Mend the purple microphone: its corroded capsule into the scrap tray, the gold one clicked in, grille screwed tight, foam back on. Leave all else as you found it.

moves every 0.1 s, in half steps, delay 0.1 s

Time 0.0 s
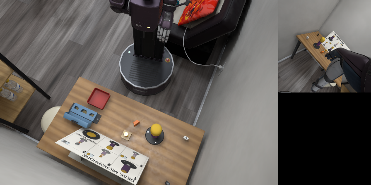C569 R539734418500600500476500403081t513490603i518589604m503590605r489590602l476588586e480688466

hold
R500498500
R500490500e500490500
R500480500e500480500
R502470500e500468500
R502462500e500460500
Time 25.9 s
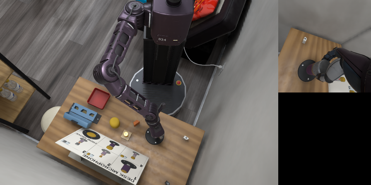C569 R526785305488598518550522417039t514514604i521564605m506566605r491536547l482535543e472698345

R497498499t499508499i499496499m500496499e494510502
R498500501502506499500t500499500i500501500m500501500
R498498501502514499500t500497500i500503500m500503500
R497498499502534499500t499496500i500505500m500505500
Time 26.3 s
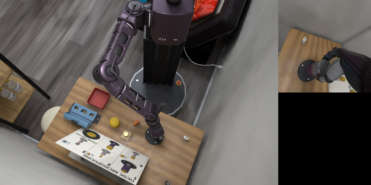C569 R526785305488598519549522415042t514512605i521566605m506567605r491536547l482535543e472699345

R498498501502558499500t499493500i499507500m500507500r500499504l500498502
R499500503500588500500t499495500i499506500m500504500r500499503l500499502e504526500
R501500502500608500500t499498500i499502500m499500500r500498506l501498505
R501500502500618500500t499501500r500500503l500499503e534520489
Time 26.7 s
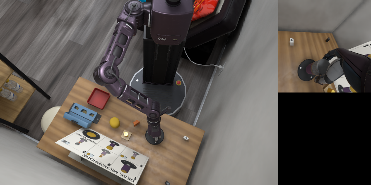C569 R525785305499597523505523403055t513506605i520573605m506573605r491535550l481534545e472701345

R500500504500620500500i500498500r500500503
R500498504501620502500i500499500r500500502l500500501e560488483
R498498505501622502500l501500501e568482482
R500498504499620503500r500500502l501500501e570480486
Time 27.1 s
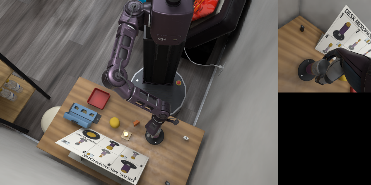C569 R525785305516597517431523431052t513507605i520571605m505571605r491534554l482533548e480704342

R501500508501622502500l500500501e565488490
R500496506501622502500r500500501l500500501e562486493
R503500507501622502500l500500502
R504496505500618500500e532514498
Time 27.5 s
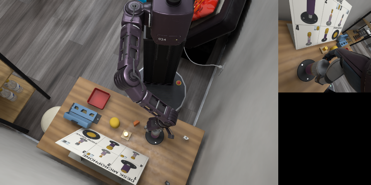C569 R525785306522597499403523507052t513507605i520571605m505571605r491534555l482533549e493701340

R503500507500618500500e524510501
R504500505500620500500e520510501
R507500506500618500500
R506500504500620500500
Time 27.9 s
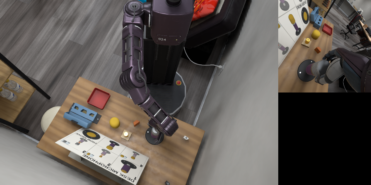C569 R525785306514597482440523577052t513507605i520571605m505571605r491534555l482533550e499703340

R503498503500620500500
R505498502500620500500e470504501
R505498502500618500500
R507498502500618500500
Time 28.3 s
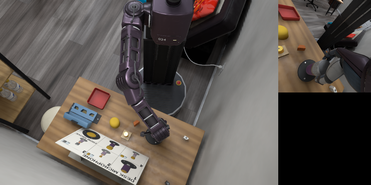C569 R526785306496597478518523596052t513507605i520571605m505571605r491534555l482533550e495706340

R506500500500618500500e432506512
R504500499500620500500
R503498497499612498500
R504496499499572498500
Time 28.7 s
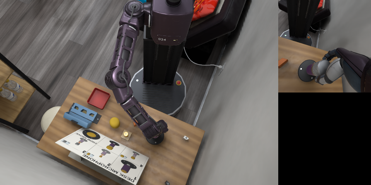C569 R526786306480597488583523550052t513507605i520571605m505571605r491534555l482533550e483706342

R503498503500528500500
hold
R503500501
hold
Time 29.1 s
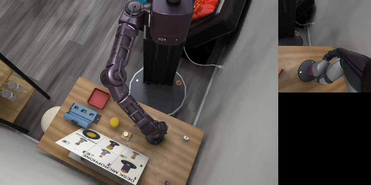C569 R526785306478597493592523531052t513507605i520571605m505571605r491534555l482533550e479703343

Rt500510500i500495500m500495500
hold
R501498502500498500500t500504500i500495500m500495500
Rt500498500i500495500m500495500
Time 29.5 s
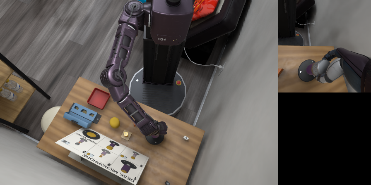C569 R526785306479597493592523531043t512512605i520567605m505568605r491534555l482533550e479704343

R503500503500492500500t500501500i500499500m500499500
R503500503500480500500t501510499i499496500m500496499r500500499l501500499
R501498504500458500500t501518497i499494499m500494498r500500497l501500498
R500498504500430500500t501520496i499492499m500493498
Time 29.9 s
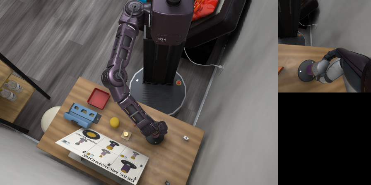C569 R526785306480597491589522540042t513512605i520566606m505566605r491534555l482533550e480704343

R500500504498406501500t500520496i499490498m500491498l501500498
R500498506498392501500m500490498r500500498l501500498
R498498507500386500500t500518496i499489498r500500498
R498498505500384500500i500490499r500500498l500500498
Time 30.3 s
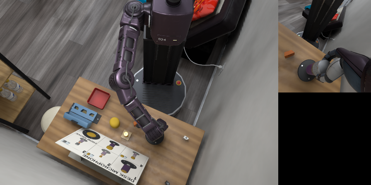C569 R526785306490597480545522586040t513513605i520566605m505566605r492534552l483533547e487708341

R497498503499386503500e552484495
R497498503499384503500m501492498r500500498l500500498e553474492
R498498501499384503500
R498498501498384501500
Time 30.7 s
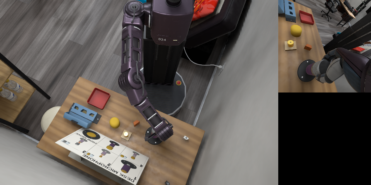C569 R525785306508598479469522592040t512512604i520565605m505565605r492534550l482533545e497706340

R497498499497384499500r500501498l500501499
R497498499500386500500e502466499
R499498498500384500500
R499498498500384500500
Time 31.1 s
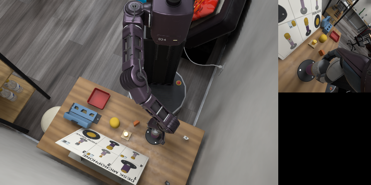C569 R525785306520598491411522541040t513512604i521565605m506565605r492535548l482534544e499701340

R499498498499386498500r500501499l500501499e467474502
R499498498499384498500e449492503
R502498499499384498500e433510505
R504498499499386498500e426518508
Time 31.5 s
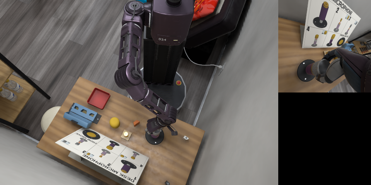C569 R525785305520598509409522464040t513512604i521565605m506565605r492535547l482535543e494697340

R504498499499386496500
R504496500499386496500e440498511
R506496500501384497500
R507496502501384497500e446502515
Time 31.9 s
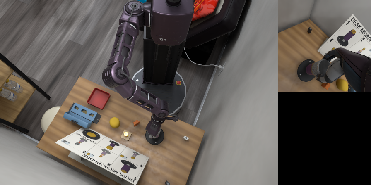C569 R525785305507598521463522410040t513512604i521565605m506565605r492536547l482535543e482698342

R505494502501384497500e445514519
R506494504501386497500
R505492502499410498500
R503492503499452498500
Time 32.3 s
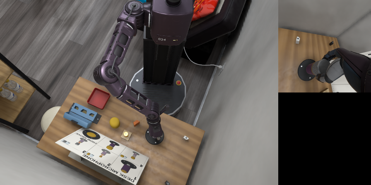C569 R526785305490597521539523411040t513513604i521566605m506566605r492536547l482535543e473699345

R503494501499486498500
R503494501
hold
Rt500514498i499492499m500493499
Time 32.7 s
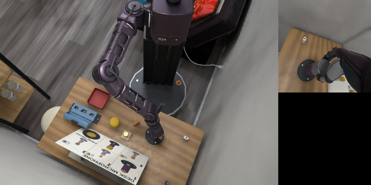C569 R526785305488598518550522416040t513513604i521566606m506566605r492536547l482535543e471699345

R503496501t500505500i500497500m500497500
R503498501t500499500i500501500m500501500
R503498501502504499500t500497500i500503500m500503500
R501498502502512499500t500496500i500505500m500505500
R501500502501534502500t500496500i499505500m500505500r500500503l500499501
R501500502501558502500i499503500m500502500r500499503l500498505
